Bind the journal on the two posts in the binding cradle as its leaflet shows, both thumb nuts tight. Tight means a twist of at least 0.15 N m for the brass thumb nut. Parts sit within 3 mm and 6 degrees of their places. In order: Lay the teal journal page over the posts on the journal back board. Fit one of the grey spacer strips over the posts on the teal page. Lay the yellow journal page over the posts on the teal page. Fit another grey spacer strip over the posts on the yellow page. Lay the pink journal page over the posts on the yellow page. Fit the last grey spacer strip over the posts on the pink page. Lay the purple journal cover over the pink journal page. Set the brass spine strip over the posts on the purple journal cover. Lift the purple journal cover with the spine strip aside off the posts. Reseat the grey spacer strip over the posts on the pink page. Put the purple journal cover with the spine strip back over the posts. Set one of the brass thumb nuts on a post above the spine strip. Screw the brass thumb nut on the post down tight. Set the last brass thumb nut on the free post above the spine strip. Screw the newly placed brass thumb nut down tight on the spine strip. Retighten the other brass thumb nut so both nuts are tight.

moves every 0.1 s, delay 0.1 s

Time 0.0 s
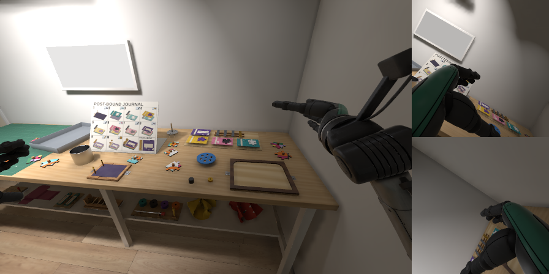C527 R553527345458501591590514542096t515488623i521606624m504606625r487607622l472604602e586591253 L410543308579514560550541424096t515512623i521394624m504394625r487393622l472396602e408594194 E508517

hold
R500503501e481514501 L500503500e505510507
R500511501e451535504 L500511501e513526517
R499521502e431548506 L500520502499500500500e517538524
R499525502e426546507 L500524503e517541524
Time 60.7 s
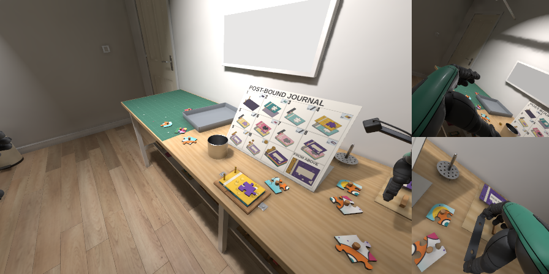C531 R615585323499600500583500555089t514499625i521599624m504608625r487601621l473595607e625540228 L410542300579514560551541424096t515512623i521394624m504394625r487393622l472396602e418604202 E508517

R445498511500499500500
R445499513
R446499515
R447500516499499501500e478496539
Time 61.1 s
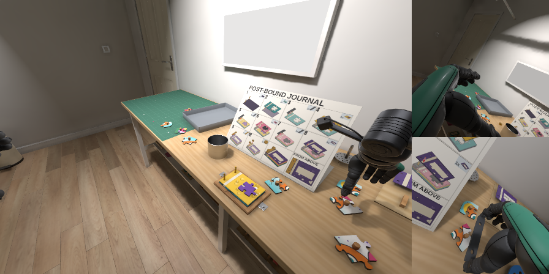C531 R591585327499600500583500556089t514499625i521599624m504608625r487601621l473595607e620539242 L410542300579514560551541424096t515512623i521394624m504394625r487393622l472396602e418604202 E508517

R448500518
R448499520
R448500521
R448499522500499500500e462498537
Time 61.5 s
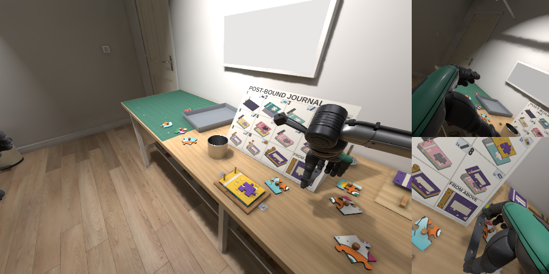C531 R569585335499600499582502557089t514499625i521599624m504608625r487601621l473595607e609538259 L410543301579514560551541424096t515512623i521394624m504394625r487393622l472396602e418605202 E508517

R449499523e460497534
R449499523e457498531
R449500522e454500528
R449499523e451500524
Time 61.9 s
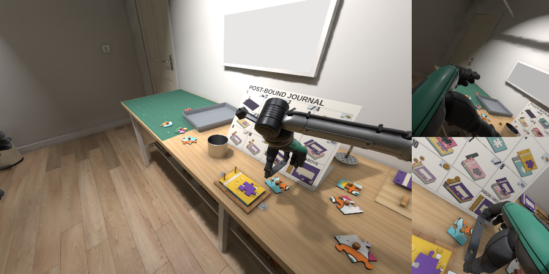C531 R547585344499600498582502557089t514499625i521599624m504608625r487601621l473595607e592537273 L410542300579514560551541424096t515512623i521394624m504394625r487393622l472396602e418604202 E508517

R449501523501499500500e449501521
R451506522e449503516
R456513519e451507512
R470520513e465509506
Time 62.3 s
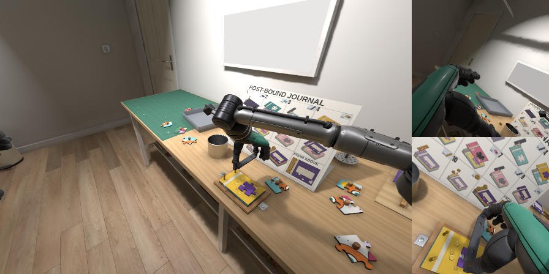C531 R526586353499600498582502558089t514499625i521599624m504608625r487601621l473595607e570538282 L409542300579514560551541424096t515512623i521394624m504394625r487393622l472396602e418604202 E508517

R485525507
R496521503
R500514501
R500507499
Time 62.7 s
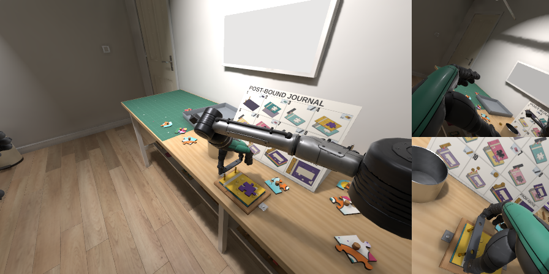C531 R517595357499600498582502558089t514499625i521599624m504608625r487601621l473595607e560542284 L410543300579514560551541424096t515512623i521394624m504394625r487393622l472396602e418604202 E508517

hold
hold
hold
hold
hold
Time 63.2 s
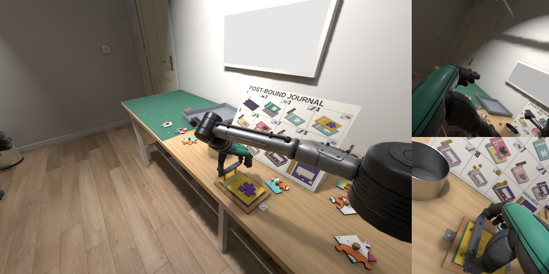C531 R517597357499600499582502558089t514499625i521599624m504608625r487601621l473595607e560543284 L410543301579514560551541424096t515512623i521394624m504394625r487393622l472396602e418604202 E508517

hold
R499500500500501500500
R499501500500502500500
hold
R499501500
R500503500
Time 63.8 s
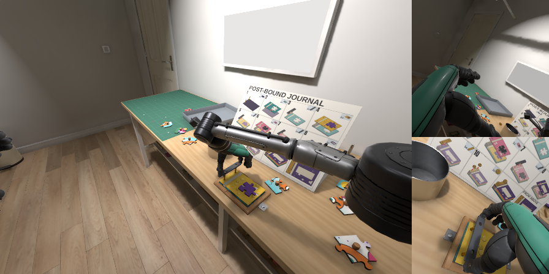C531 R517597357498600499583502556089t514499625i521599624m504608625r487601621l473595607e559543284 L410543300579514560551541424096t515512623i521394624m504394625r487393622l472396602e418604202 E508517

R500505499
R501506499
R500506500
R500506500
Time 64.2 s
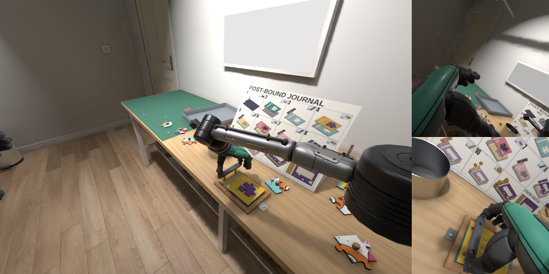C531 R517599357498600499583502556089t514499625i521599624m504608625r487601621l473595607e559544284 L410543300579514560551541424096t515512623i521394624m504394625r487393622l472396602e418604202 E508517

R500506500
R500506500
R500505500
R500505499
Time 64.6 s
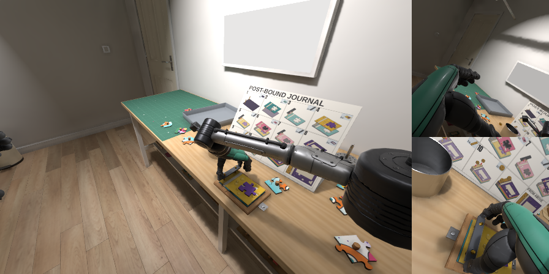C531 R517602357498600499583502556089t514499625i521599624m504608625r487601621l473595607e559546284 L410543300579514560551541424096t515512623i521394624m504394625r487393622l472396602e418604202 E508517

R500505499
R500506500
R500506500
R500504500
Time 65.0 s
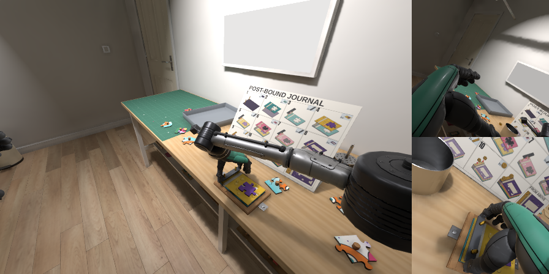C531 R517604357498600499583502556089t514499625i521599624m504608625r487601621l473595607e559547284 L410543300579514560551541424096t515512623i521394624m504394625r487393622l472396602e418604202 E508517

hold
hold
Rt501513501i499488502m500501500r500502500l500503499
Rt500506501i500495501r500501500l500501499
Rt500499500i500501500m500499500r500499500l500499500
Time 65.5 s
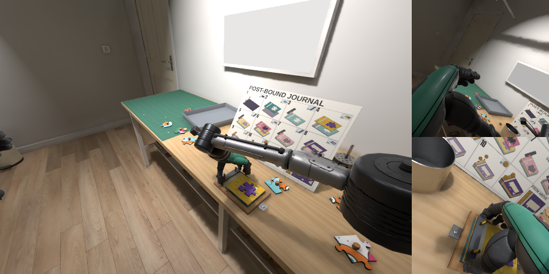C531 R517605357498600499583502556089t514499625i521599625m504609625r487602621l473596606e558547284 L410543300579514560551541424096t515512623i521394624m504394625r487393622l472396602e418604202 E508517

Rm500499500r500501500l500501500
Rt500499500i500502500
Rt500498500i500502500r500503500l499505498
Rt500497500i500502500r500503500l499505498
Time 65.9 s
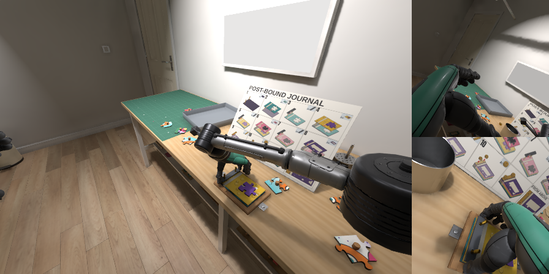C531 R517605357498600499583502556093t514497624i521601624m504608625r487603621l474595607e558547284 L410543300579514560551541424096t515512623i521394624m504394625r487393622l472396602e418604202 E508517

Rt500495500i500503500r500501500l499505498
Rt501496500i500502501m500499500l499505497
Ri500500501r500498501
Rm500498500
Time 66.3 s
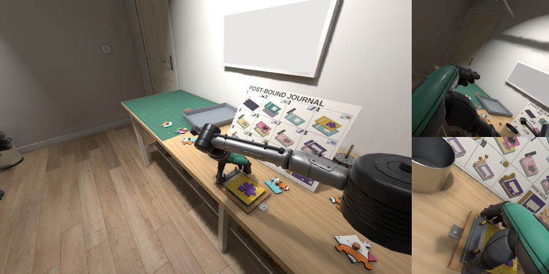C531 R517605357498600499583502556096t514492624i521605624m504608625r487605621l473599605e558547284 L410543300579514560551541424096t515512623i521394624m504394625r487393622l472396602e418604202 E508517

R500500499i500498501m500496500
Rm500496500
R500492500
R501481500
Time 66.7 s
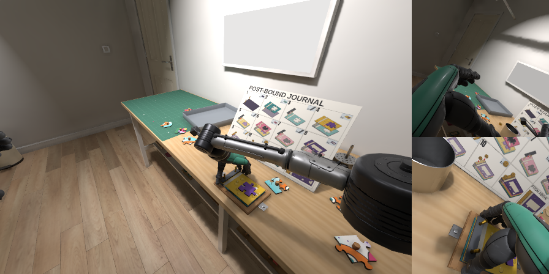C531 R517605357499600499583502556096t515492624i521602626m504604625r487603622l473599605e559548284 L410543300579514560551541424096t515512623i521394624m504394625r487393622l472396602e418604202 E508517

R506470498501500500500
R514464494502500499500e520480499
R528470488503500498500e536482495
R543483481505500497500e551490489
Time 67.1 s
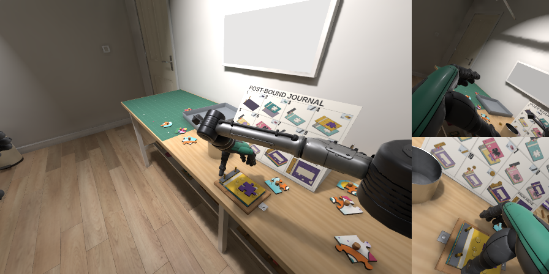C531 R521592355499600501582500557096t515492624i521601626m504603625r487603622l473599605e563542284 L410543300579514560551541424096t515512623i521394624m504394625r487393622l472396602e418604202 E508517

R552494477506500497500e558496482
R553496477507499497500e556496477
R553496477506499497500e553496473
R553496476506500497500e549497470
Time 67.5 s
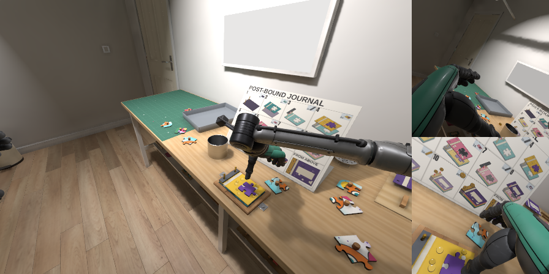C531 R542589347504599511582490557096t515492624i521601626m504603625r487603622l473599605e585539277 L410542300579514560551541424096t515512623i521394624m504394625r487393622l472396602e418604202 E508517

R552496476506500497500e546498466
R552496477506500496500e542498463
R553496477506500496500e540499459
R552496477507500497500e537500455
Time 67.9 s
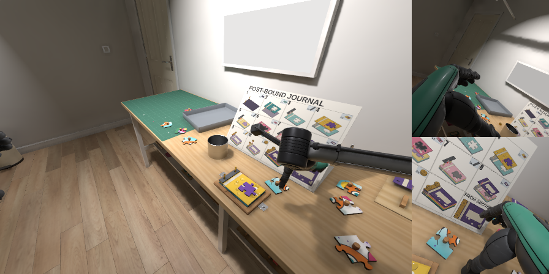C531 R564587338509597521581481556096t515492624i521601626m504603625r487603622l473599605e605538263 L410543300579514560551541424096t515512623i521394624m504394625r487393622l472396602e418605202 E508517

R552497477507500497500e534502451
R552496477506500497500e529502449
R552498477505500498500e524503447
R552498478503500498500
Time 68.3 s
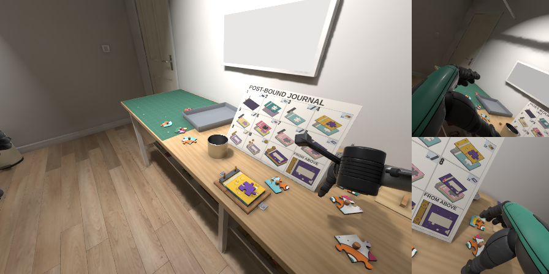C531 R586585328513594530580472554096t515492624i521601626m504603625r487603622l473599605e620538242 L409542300579514560551541424096t515512623i521394624m504394625r487393622l472396602e418604202 E508517

R553500478501499499500
R553502478
R553503479498500501500
R553504479495500502500
